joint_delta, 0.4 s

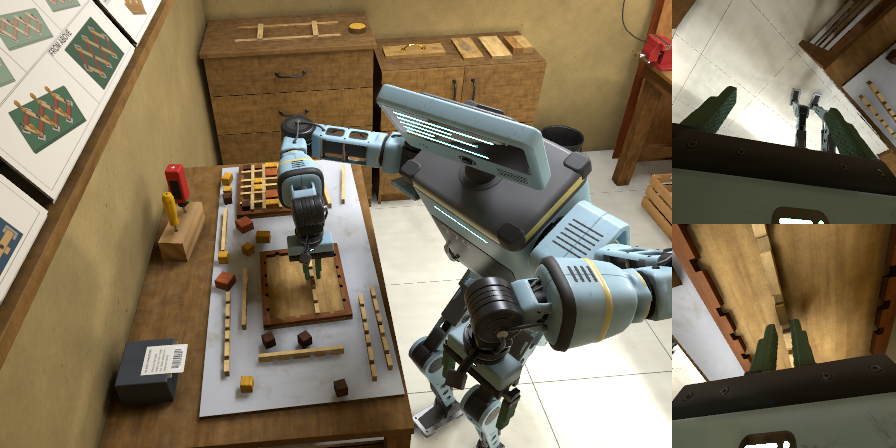R joints 126 55 -97 123 -88 87 4, 428 -240 54, -1 -1 -100, 89 -46 0, 17. L joints 1 133 39 99 127 -87 33, 477 336 252, 0 0 -100, 0 -100 0, 110. Torso joints 377. Base. Camera 956 653 1057, -44 -64 -63, -81 58 -3

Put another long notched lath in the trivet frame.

R540385528507558517620503 B500500500
